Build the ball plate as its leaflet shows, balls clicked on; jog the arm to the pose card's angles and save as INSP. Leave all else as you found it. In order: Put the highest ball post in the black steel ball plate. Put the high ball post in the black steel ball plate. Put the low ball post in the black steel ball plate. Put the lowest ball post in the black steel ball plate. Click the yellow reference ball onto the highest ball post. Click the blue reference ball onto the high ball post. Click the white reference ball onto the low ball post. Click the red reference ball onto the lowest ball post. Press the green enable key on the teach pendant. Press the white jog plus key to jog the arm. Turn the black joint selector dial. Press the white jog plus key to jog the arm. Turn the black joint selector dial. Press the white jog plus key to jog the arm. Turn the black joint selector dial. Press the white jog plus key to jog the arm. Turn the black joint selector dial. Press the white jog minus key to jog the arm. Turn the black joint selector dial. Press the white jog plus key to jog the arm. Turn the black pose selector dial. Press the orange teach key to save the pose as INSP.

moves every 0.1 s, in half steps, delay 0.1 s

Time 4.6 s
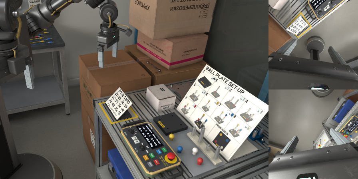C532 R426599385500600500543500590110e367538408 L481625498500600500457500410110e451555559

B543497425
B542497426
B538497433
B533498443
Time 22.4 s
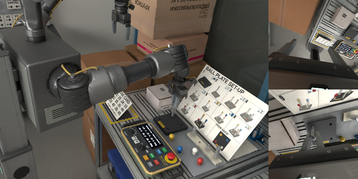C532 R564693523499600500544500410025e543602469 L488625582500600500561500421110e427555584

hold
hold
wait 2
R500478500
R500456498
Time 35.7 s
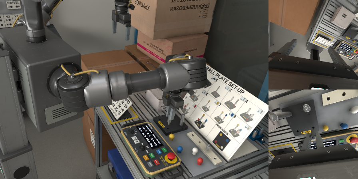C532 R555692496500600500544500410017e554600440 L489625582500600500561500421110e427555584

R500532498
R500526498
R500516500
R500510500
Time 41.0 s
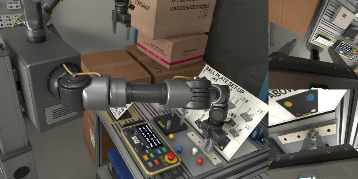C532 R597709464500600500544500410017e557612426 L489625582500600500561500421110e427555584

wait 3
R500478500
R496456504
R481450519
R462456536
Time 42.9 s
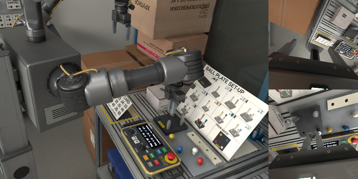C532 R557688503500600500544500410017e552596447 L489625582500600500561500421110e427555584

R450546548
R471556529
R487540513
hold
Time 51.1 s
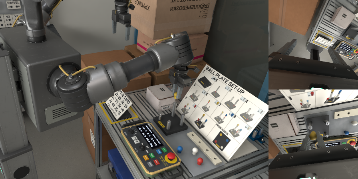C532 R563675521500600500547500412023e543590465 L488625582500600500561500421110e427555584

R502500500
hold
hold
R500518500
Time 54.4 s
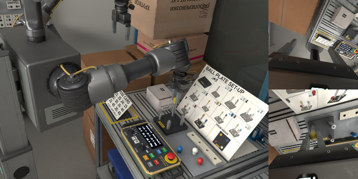C532 R564685523500600500544500410023e543597468 L488625582500600500561500421110e427555584

hold
R500502500
hold
hold
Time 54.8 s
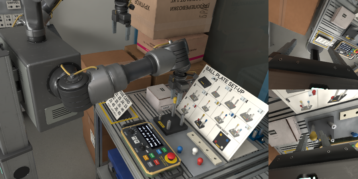C532 R564686523500600500544500410042e543598468 L489625582500600500561500421110e427555584

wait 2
R500478500
R500458496
R501446480
R500452458
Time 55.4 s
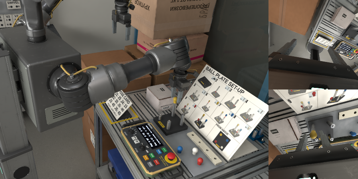C532 R564682523500600500544500410042e543595467 L489625582500600500561500421110e427555584

R501478428
R502506406
R502528398e538502400
R502536398
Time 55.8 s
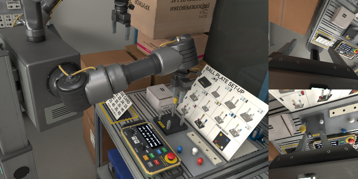C532 R564677510500600500544500410042e549591452 L488625582500600500561500421110e427555584

R500542402
R500546406
R500550406
R502552406
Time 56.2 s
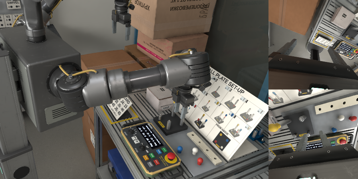C532 R564685489500600501544500410042e554594433 L488625582500600500561500421110e427555584

R502554408
R500556410
R499554420
R501546436
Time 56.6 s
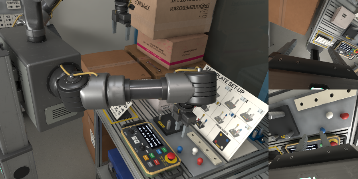C532 R565696470500600501544500410042e556601416 L489625582500600500561500421110e427555584

R500528462
hold
R500500500
hold
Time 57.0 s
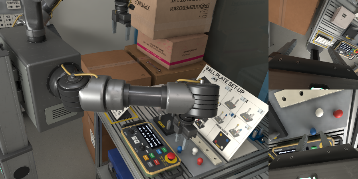C532 R565703461500600501544501410042e556604408 L489625582500600500561500421110e427554584

hold
R500520500e502502510
R500540500e501516518
R500546500e501524516
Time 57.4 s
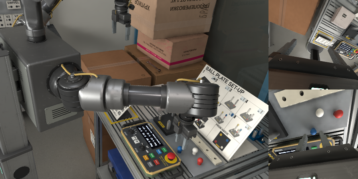C532 R565704461500600500544500410042e556605409 L488625582500600500561500421110e427554585

R500536500e502524506
R500518502500500500500e502512504 Le500496502
R498508500
hold
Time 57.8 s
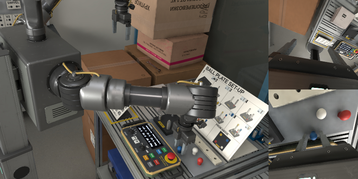C532 R565711462500600500544500410042e556608411 L489625582500600500561500421110e427554585

hold
hold
R500500500500500500460
R500500500500500500460
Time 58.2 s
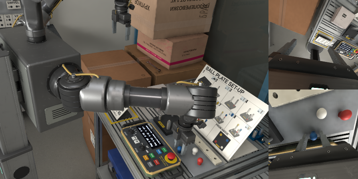C532 R565711462500600500544500410042e556609411 L488625582500600500561500421110e427555584

R500500500500500500462
hold
hold
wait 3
R500478500
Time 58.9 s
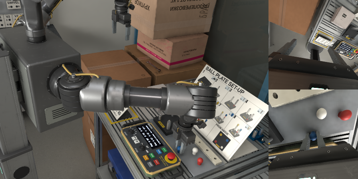C532 R565711462500600500544500410023e556609411 L488625582500600500561500421110e427555584

R500458504
R503446524
R508446546
R515442573
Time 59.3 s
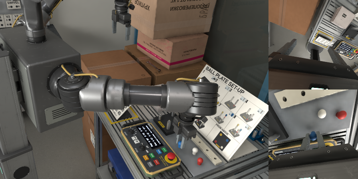C532 R565703464500600500544500410023e556605411 L488625582500600500561500421110e427555584

R516442587
R518442595
R516446597
R518446597
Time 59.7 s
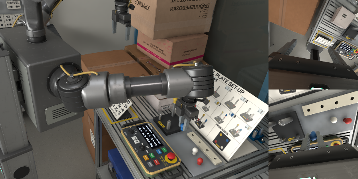C532 R569692482499600500544500410023e556599425 L489625582500600500561500421110e427555584

R518448597
R516456589
R513466575
R508482544
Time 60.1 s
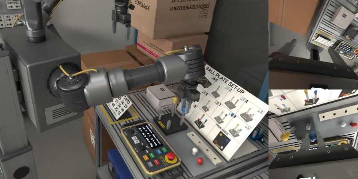C532 R572682501499600500544500410023e552594445 L488625582500600500561500421110e427555584

hold
hold
R500500498
hold
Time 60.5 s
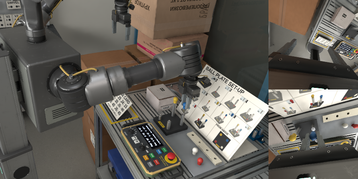C532 R573680505500600500544500410023e550594451 L489625582500600500561500421110e427555584

R500508502
R500526500e500508508
R500536498e502518506
R500530498e502514502
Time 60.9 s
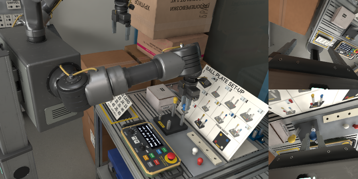C532 R573684505500600499544500410023e550594451 L488625582500600500561500421110e427555584

R500520498e502512502
R500512500e500506504
R498508500e500506504
R498506500e500506504
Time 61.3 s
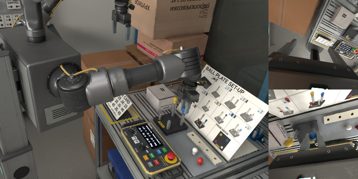C532 R573688505500600500544500410023e550597452 L489625582500600500561500421110e427555584

R500508500e502510500
R500510500e502510500
R500512500
R500512500
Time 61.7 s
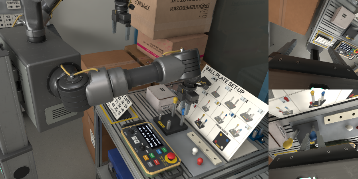C532 R573690505500600500544500410023e550598452 L489625582500600500561500421110e427555584

R500510500
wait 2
R500508500
hold
R500506500
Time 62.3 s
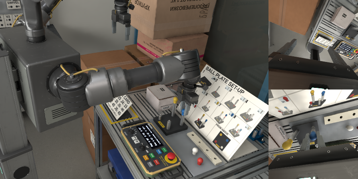C532 R573690505500600500544500410023e550599452 L488625582500600500561500421110e427555584

R500498500
R500490500
R500488500
hold
hold
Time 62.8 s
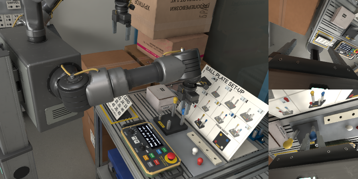C532 R573689505500600500544500410023e550598452 L489625582500600500561500421110e427555584

hold
R500498500
R500502500
R500508500
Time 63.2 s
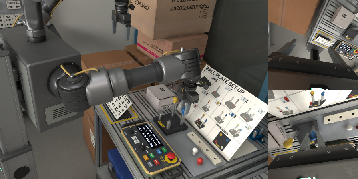C532 R573689505500600500544500410023e550598452 L489625582500600500561500421110e427555584

R498512500
hold
R500502500500500500519
hold
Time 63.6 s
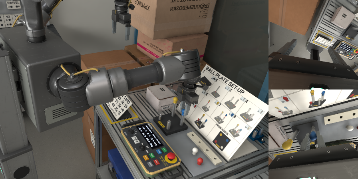C532 R573690505500600500544500410023e550599452 L488625582500600500561500421110e427555584

hold
hold
hold
hold
hold
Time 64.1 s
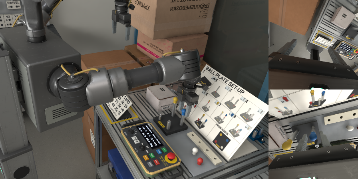C532 R573690505500600500544500410042e550599452 L488625582500600500561500421110e427555584

hold
R500478500
R500458498
R503444486
R505452466
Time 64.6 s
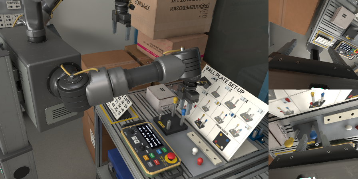C532 R573686505500600500544500410042e550597451 L489625582500600500561500421110e427555584

R513474438
R517504419
R518530409
R518542411
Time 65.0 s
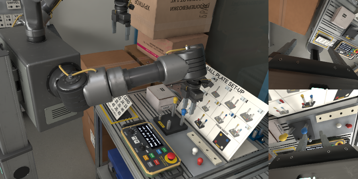C532 R575681494500600500544500410042e553593440 L488625582500600500561500421110e427555584

R518548413e513520428
R517550417
R515552421
R515556423
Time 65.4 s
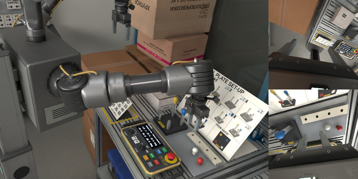C532 R579690476500600500544500410042e556597425 L489625582500600500561500421110e427555584

R513554430
R512548442
R505528468
hold
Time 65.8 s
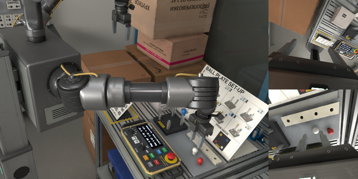C532 R582701462499600500544500410042e556603414 L489625582500600500561500421110e427555584

hold
hold
R500500500
R500512500
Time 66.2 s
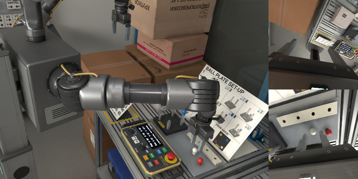C532 R582702460500600500544500410042e556604413 L488625582500600500561500421110e427555584

R500532502
R500544502
R500540502
R500528500
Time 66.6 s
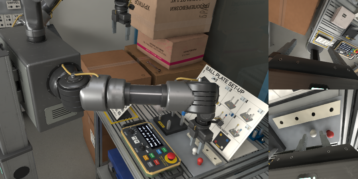C532 R582708460500600500544500410042e557607414 L488625582500600500561500421110e427555584

R500512500
hold
hold
R500500500500500500460
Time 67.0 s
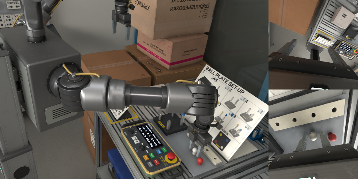C532 R582711460500600500544500410042e557610415 L488625582500600500561500421110e427555584

R500500500500500500460
R500500500500500500460
R498500500500500500469
hold
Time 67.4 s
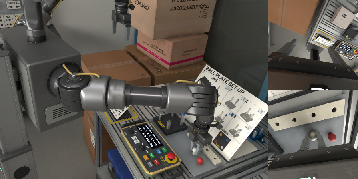C532 R582712460500600500544500410023e557610415 L489625582500600500561500421110e427555584

hold
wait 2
R500478500
R498456502
R485446519
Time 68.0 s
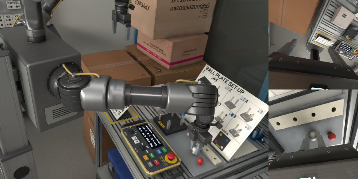C532 R582709460500600500544500410023e557609415 L489625582500600500561500421110e427555584

R468452541500500500500e499468516
R453452562e499466536
R445452572e498470544
R441454578e496472554
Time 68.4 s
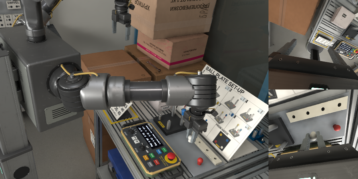C532 R576700468500600500544500410023e556602417 L489625582500600500561500421110e427554584

R441456578
R439458578
R439460579
R443468574
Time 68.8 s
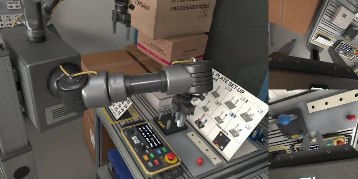C532 R563690486500600500544500410023e555597428 L489625582500600500561500421110e427555584

R453476560
R472486537
hold
R500500500
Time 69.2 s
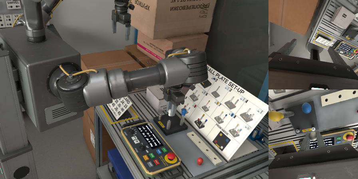C532 R555685496500600500544500410023e553594439 L488625582500600500561500421110e427555584

hold
hold
R500518500
R498534500
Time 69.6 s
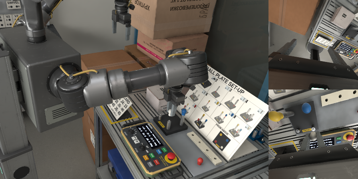C532 R555686496500600500544500410023e553594439 L489625582500600500561500421110e427555584

R500536498
R500526500
R500516500
R500510500
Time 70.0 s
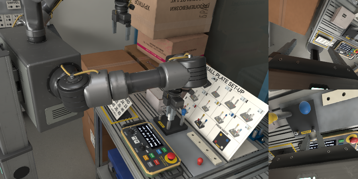C532 R555692496500600500544500410023e554599440 L489625582500600500561500421110e427555584

R500506500
R500508500
R500508500
R498510500
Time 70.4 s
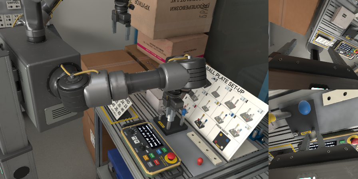C532 R555694496500600500544500410023e554600440 L488625582500600500561500421110e427555584

R498512500
R498512500
hold
R498508500
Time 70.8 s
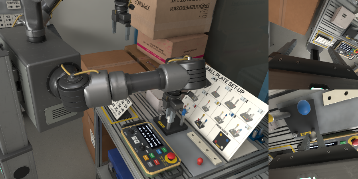C532 R555695496500600500544500410023e554601441 L488625582500600500561500421110e427555584

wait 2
R500498500e498492504
R498490498
R498488500
hold
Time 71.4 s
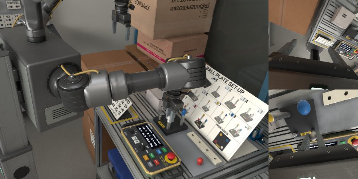C532 R555695496500600500544500410023e554600441 L489625582500600500561500421110e427555584

hold
hold
R500498500
R500502500
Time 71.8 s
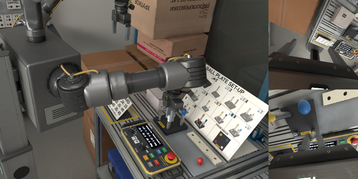C532 R555694496500600500544500410023e554599441 L489625582500600500561500421110e427555584

R500508500
R500512500
hold
R498502500500500500519
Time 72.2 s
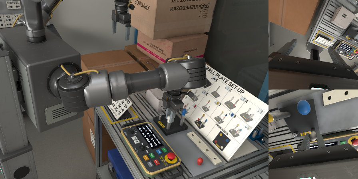C532 R555695496500600500544500410023e554600441 L488625582500600500561500421110e427555584

hold
hold
hold
R500500498
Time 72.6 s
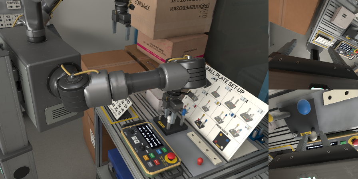C532 R555696496500600500544500410042e554600441 L489625582500600500561500421110e427555584

hold
hold
hold
R500478500
R502456498
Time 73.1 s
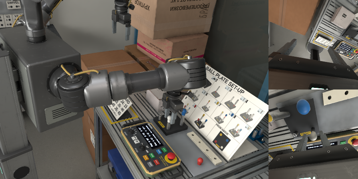C532 R555696496500600500544500410042e554600441 L488625582500600500561500421110e427555584

R511442484
R522448463
R539468434
R552496410
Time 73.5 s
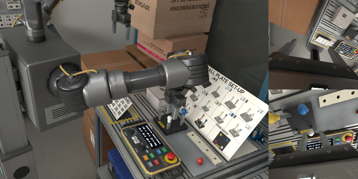C532 R557686493500600500544500410042e554594436 L488625582500600500561500421110e427555584

R558518398e508506414
R558528400
R556534404
R554540406
